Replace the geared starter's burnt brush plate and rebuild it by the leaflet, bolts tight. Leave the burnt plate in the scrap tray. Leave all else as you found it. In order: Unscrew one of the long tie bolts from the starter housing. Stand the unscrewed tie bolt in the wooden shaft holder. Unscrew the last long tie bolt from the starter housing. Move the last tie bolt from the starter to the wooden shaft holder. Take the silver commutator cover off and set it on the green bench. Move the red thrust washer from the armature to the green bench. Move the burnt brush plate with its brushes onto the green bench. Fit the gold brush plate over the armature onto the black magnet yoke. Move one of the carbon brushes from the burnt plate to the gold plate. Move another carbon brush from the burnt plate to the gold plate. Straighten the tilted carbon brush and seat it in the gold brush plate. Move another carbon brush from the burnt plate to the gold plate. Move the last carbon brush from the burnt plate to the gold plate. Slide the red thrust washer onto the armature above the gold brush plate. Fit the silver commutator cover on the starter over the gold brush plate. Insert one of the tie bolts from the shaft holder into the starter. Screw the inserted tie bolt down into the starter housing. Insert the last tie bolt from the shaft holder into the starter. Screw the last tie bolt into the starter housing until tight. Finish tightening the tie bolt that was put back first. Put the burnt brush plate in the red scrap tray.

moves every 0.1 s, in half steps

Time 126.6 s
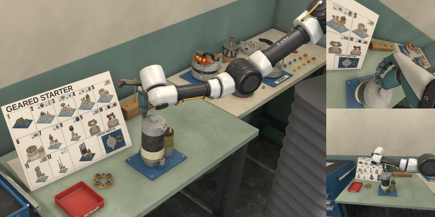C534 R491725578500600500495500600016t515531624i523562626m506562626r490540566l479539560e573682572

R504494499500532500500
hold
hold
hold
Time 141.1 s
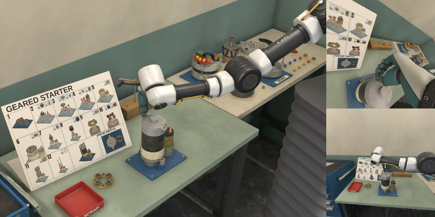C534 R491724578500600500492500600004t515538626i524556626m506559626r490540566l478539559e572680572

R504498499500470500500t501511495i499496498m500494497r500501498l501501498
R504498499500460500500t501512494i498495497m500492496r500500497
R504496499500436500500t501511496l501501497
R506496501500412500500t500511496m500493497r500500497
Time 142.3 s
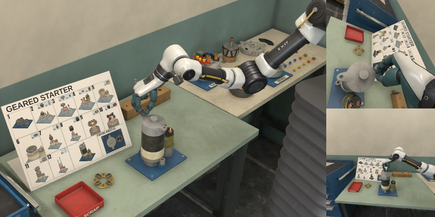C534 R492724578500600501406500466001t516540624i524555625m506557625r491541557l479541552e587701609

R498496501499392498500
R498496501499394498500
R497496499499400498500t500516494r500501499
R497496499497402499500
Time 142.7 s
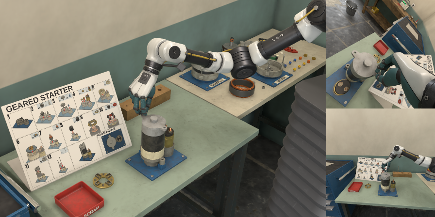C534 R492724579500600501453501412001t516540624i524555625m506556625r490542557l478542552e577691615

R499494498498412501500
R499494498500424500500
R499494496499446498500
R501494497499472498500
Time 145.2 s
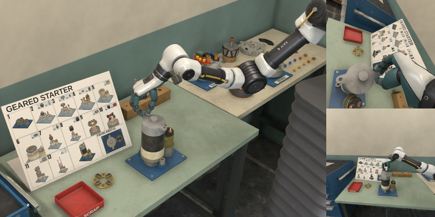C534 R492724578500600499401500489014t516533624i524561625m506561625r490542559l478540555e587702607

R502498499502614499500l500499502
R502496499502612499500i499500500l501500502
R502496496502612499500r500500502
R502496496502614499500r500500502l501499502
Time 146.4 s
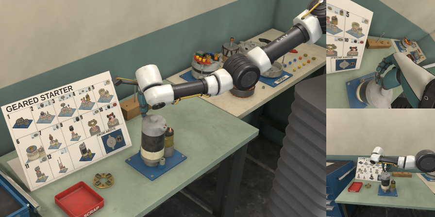C534 R491724578500600500501500600014t515532624i523561625m507562625r490540566l479539560e570677571

hold
hold
R502496499499498498500t500503500i500496500m500496500
R503496501
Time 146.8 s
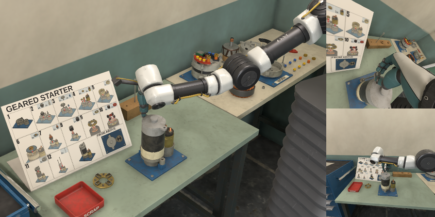C534 R491724578500600500501500600012t515533624i523560625m507560625r490540566l479539560e570676571

R503496501500496500500i500496500m500496500
R504496499500494500500t500503500i500496500m500501500
R503496498500488500500i500496500
R503496498500480500500t500503500i500497500
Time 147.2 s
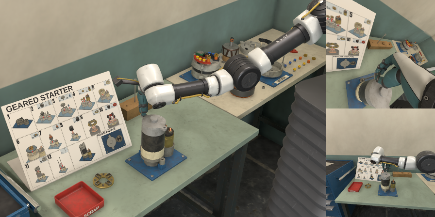C534 R491724578501600500495500600007t515536624i524556626m507560625r490540566l479539560e571678571

R506498498500470500500t500503500i500501500
R506496498500460500500t500503500
R504496499500438500500t500502499i499496499m500498499
R506496501500416500500t500506498i499492498m499495499r500500498l500501498
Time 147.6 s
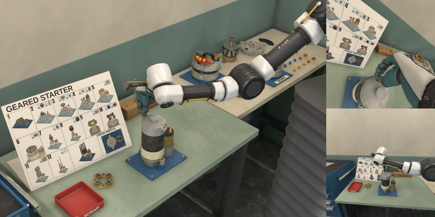C534 R491724578501600500460501592006t516538624i524557626m507560625r490540566l479539559e577688575

R507498503498402501500t500510496i498490496m499493497r500500497l501500497
R507498503498392501500t500512496
R507496503499388503500t500513495i498491497m500494497r500500497l501501497
R505496504501386502500t500514495i498491497r500500497l501500498
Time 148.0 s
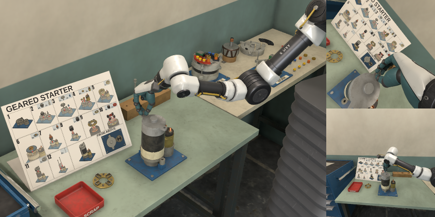C534 R492724578500600500408500540003t516539623i524555625m506559625r490540562l479540556e587701588

R503496505500386500500l500500498
R502496503500384500500m500493497r500500497l500500498
R502496503498386501500
R501496504498388501500r500501497l500501498
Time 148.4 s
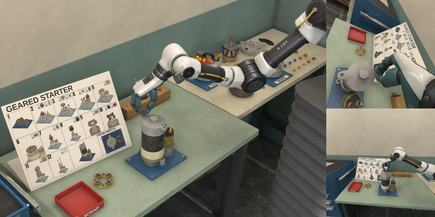C534 R492724578500600500408500461003t516539624i524554625m506559625r490540559l479540553e587701608

R501496504499390498500
R499496503499394498500
R499496503497398499500r499501499l500501499
R498496504497402499500
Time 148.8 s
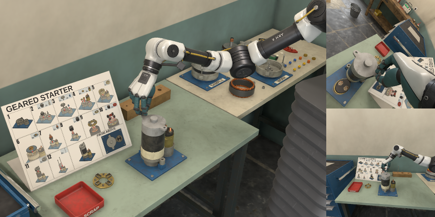C534 R492724579500600500458500409003t515539624i524554625m506559625r490541557l479541552e578691616

R497496502499410498500
R497496502500422500500r500501499l500501499
R497496499500440500500
R500496500500468500500
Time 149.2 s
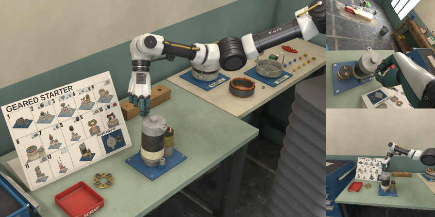C534 R492724579500600500506500400003t516539624i524554625m506558625r490542556l478542551e566679606

R500496500499488498500
hold
hold
R502496499500500500500
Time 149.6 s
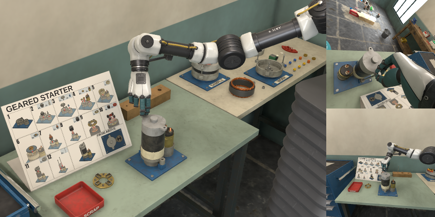C534 R492724579500600499509499400003t516539624i524554625m506558625r490542556l478542551e565676604

hold
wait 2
Rr500501499
R501496497502504499500t500506498i499496499m500497499r500501500
R501496497502508499500t500499500i500501500m500501500r500499500
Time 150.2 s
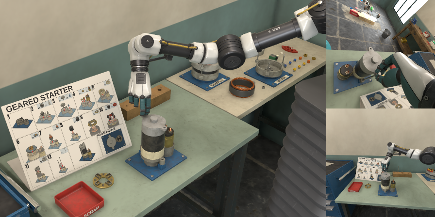C534 R492724579500600500509500400003t516539624i524555625m506558625r490543556l478542551e565677604

R501496497500516500500t500498500i500502500m500503500r500499500
R502496499500524500500t500496500i500504500m500505500
R503496498499532498500m500503500
R503496498499542498500m500499500
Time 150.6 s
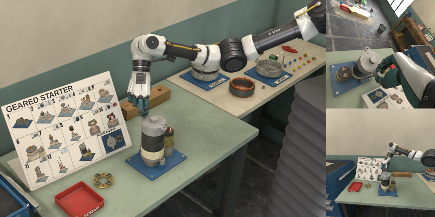C534 R491724579500600500494500400011t516535624i524558626m506562625r490542556l478542551e568681608

R504496499500564500500m500498500
R506496501502584499500
R507496500500598500500i500503500r500499502l500499502
R503496498500600500500t499499500m500501500l500498503
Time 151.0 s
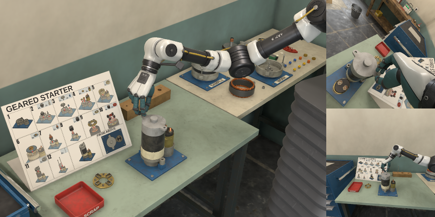C534 R491724579501600500444501417011t516534624i524560626m506560625r490541556l478542551e579692616

R504496495500604500500l500498503
R502496496500608500500r500501504l501499504
R502496496500612500500t500499501r500500504l501499504
R503498498502612499500m500500501l501499504
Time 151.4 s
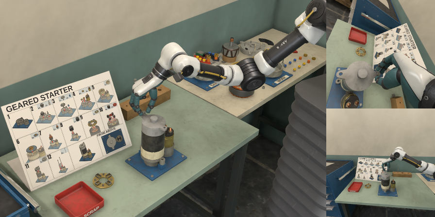C534 R492724579500600499402500478014t515533624i524562626m506561625r490541561l478540556e587702607

R502498496502612499500r500500502
R502498496502612499500r500500502l500500502
R502496496502614499500r500500502
R502496496503612498500r500500502
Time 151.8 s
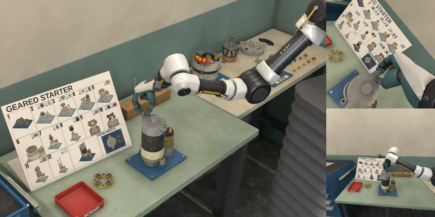C534 R492724578500600499415501553015t515532625i524562626m506561626r490541564l478539559e586701588

R502496496503610498500r500500502
R503496498502604499500
R503494498502596499500
R503494501502584499500
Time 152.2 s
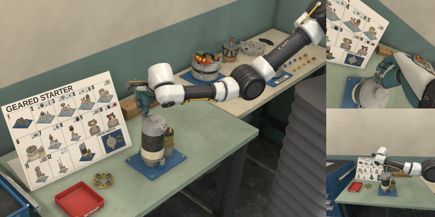C534 R491724578500600500472500596015t515532625i524562626m506561626r490541565l478539559e576687575

R503494498500560500500
R504496499500530500500
hold
hold
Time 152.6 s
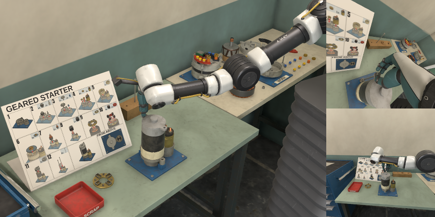C534 R491724578500600500500500600015t515532625i524562626m506561626r490541565l478539559e570677571

hold
Rt500507500i500494500m500494500
hold
Ri499493500m500494500
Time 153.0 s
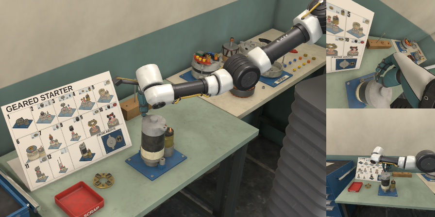C534 R491724578500600500499500600007t515536625i524558626m507558626r490541565l478539559e570677571

Rt500501499i499493499m500499499
Rt500505498i499498499m500497498
Rt500510497i499497498m500495497r500500499l501500499
Rt500509498i500499499m500496499r500500497l501500497
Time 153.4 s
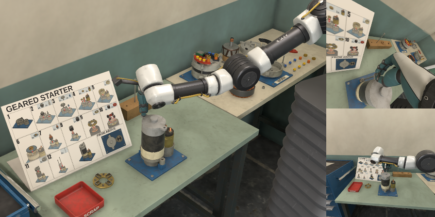C534 R491724578500600500499500600004t515537625i524555625m507557625r490541565l479539559e570677571

R504494499500498500500
Rr500500497
R504496499500496500500t500507498i499497499l500501498
R504496499500494500500
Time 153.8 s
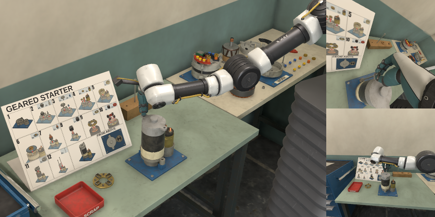C534 R491724578501600500497500600004t515537625i524556626m507557626r490541562l479540556e571678571

R504496499500488500500
R504496499501482502500
R504496499501470502500
R504496499500460500500
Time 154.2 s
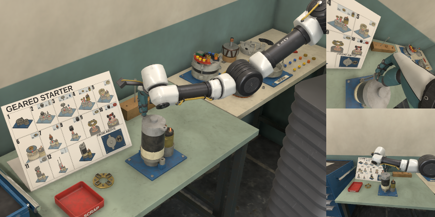C534 R492724578500600500481500598004t516537625i524556626m507557626r490541561l479540555e574683573

R504496499500436500500
R503496501500414500500
R506496501498400501500
R504496502498392501500
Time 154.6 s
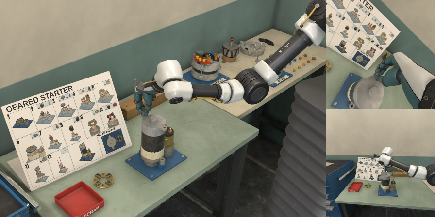C534 R492724578500600499429501570004t516537625i524556626m507557626r490541561l479540555e583696581

R504496502500390500500
R504496502501390502500t499508498m499495498r499501499
R504496502500390500500r499501498l500500499
R503496501498390501500
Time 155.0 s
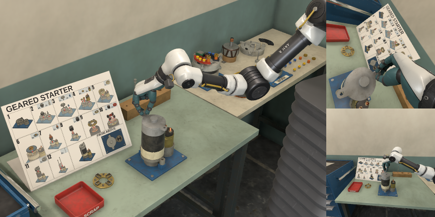C534 R492724578501600501400501501003t515539625i524556626m506556626r490541560l479541554e588703598

R501496502498390501500m500496498
R501496502498390501500t501507498i499496499
R500496500499392498500
R500496500499396498500
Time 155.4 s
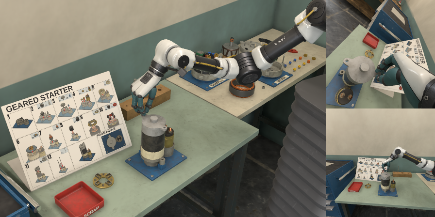C534 R492724579500600501427501431003t514539625i524556626m506556626r490541560l478540554e584697615

R500496500497412499500
R500496500497432499500
R502494499497458499500
hold
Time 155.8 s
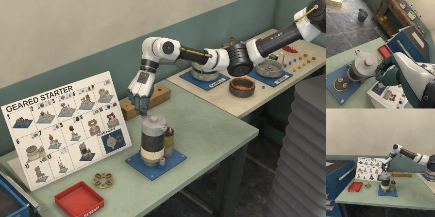C534 R492724579500600499462500408003t514538625i524555626m506556626r490541560l478540554e576689615

Rt501507498i499497499
Rt501506498i499498499m500497499
hold
R502490499501502502500r500500501
